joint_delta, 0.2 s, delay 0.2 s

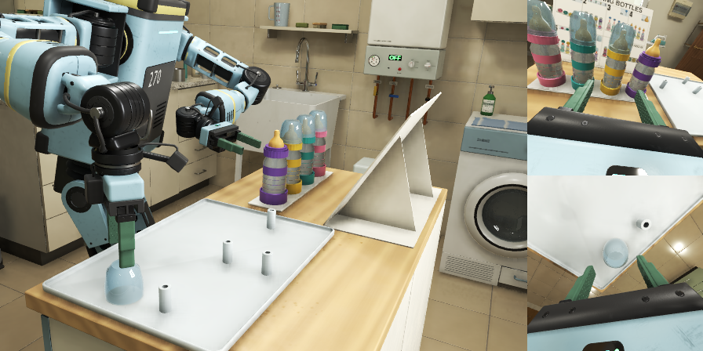R joints 91 105 -93 92 92 -77 -46, 245 -681 88, -2 -1 -100, 54 -84 0, 75. L joints 80 5 -118 121 -24 -97 -77, 358 -91 103, 89 -43 -18, -44 -90 -1, 74. Torso joints 498. Base. Camera 509 -1300 416, -8 95 -31, 99 10 5

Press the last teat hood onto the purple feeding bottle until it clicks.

R494496489498500517502500 B500500500
